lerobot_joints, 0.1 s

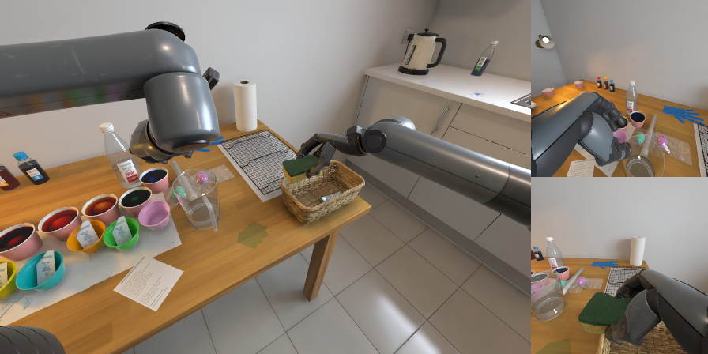R joints 75 52 -67 94 100 -38 31, 638 35 187, -23 55 -80, 86 50 10, 41, tips 16 14 124, 26 72 125, 6 71 125, -13 41 66. L joints 102 95 -76 131 -112 114 -29, 461 298 300, 57 11 -81, 7 -99 -8, 31, tips 17 -23 123, 26 -70 125, 6 -70 124, -13 -41 67. Torso joints 543. Camera 133 21 548, 75 19 -64, 25 -97 0
{"right_j1.pos": 75.1, "right_j2.pos": 51.9, "right_j3.pos": -66.6, "right_j4.pos": 94.1, "right_j5.pos": 100.2, "right_j6.pos": -37.8, "right_j7.pos": 31.3, "right_grip.pos": 43, "right_thumb_x.pos": 16.3, "right_thumb_y.pos": 13.8, "right_thumb_z.pos": 124.1, "right_index_x.pos": 25.8, "right_index_y.pos": 71.7, "right_index_z.pos": 125.2, "right_middle_x.pos": 5.6, "right_middle_y.pos": 70.6, "right_middle_z.pos": 125.4, "right_ring_x.pos": -13.2, "right_ring_y.pos": 40.6, "right_ring_z.pos": 65.8, "left_j1.pos": 102.1, "left_j2.pos": 94.6, "left_j3.pos": -75.9, "left_j4.pos": 131.2, "left_j5.pos": -111.8, "left_j6.pos": 113.5, "left_j7.pos": -29.0, "left_grip.pos": 32, "left_thumb_x.pos": 16.6, "left_thumb_y.pos": -23.0, "left_thumb_z.pos": 123.3, "left_index_x.pos": 25.7, "left_index_y.pos": -70.4, "left_index_z.pos": 124.7, "left_middle_x.pos": 5.6, "left_middle_y.pos": -70.1, "left_middle_z.pos": 124.3, "left_ring_x.pos": -13.1, "left_ring_y.pos": -40.7, "left_ring_z.pos": 66.8, "t1.pos": 542.8}

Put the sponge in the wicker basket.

{"right_j1.pos": 73.7, "right_j2.pos": 45.5, "right_j3.pos": -59.5, "right_j4.pos": 79.0, "right_j5.pos": 112.9, "right_j6.pos": -50.4, "right_j7.pos": 7.9, "right_grip.pos": 27, "right_thumb_x.pos": 16.7, "right_thumb_y.pos": 21.5, "right_thumb_z.pos": 123.3, "right_index_x.pos": 25.7, "right_index_y.pos": 67.2, "right_index_z.pos": 124.6, "right_middle_x.pos": 5.6, "right_middle_y.pos": 66.6, "right_middle_z.pos": 124.5, "right_ring_x.pos": -13.2, "right_ring_y.pos": 40.6, "right_ring_z.pos": 65.0, "left_j1.pos": 102.1, "left_j2.pos": 94.7, "left_j3.pos": -75.9, "left_j4.pos": 131.1, "left_j5.pos": -111.8, "left_j6.pos": 113.5, "left_j7.pos": -29.1, "left_grip.pos": 32, "left_thumb_x.pos": 16.6, "left_thumb_y.pos": -23.1, "left_thumb_z.pos": 123.3, "left_index_x.pos": 26.1, "left_index_y.pos": -71.0, "left_index_z.pos": 124.5, "left_middle_x.pos": 5.6, "left_middle_y.pos": -70.7, "left_middle_z.pos": 124.3, "left_ring_x.pos": -13.4, "left_ring_y.pos": -40.4, "left_ring_z.pos": 66.1, "t1.pos": 542.8}
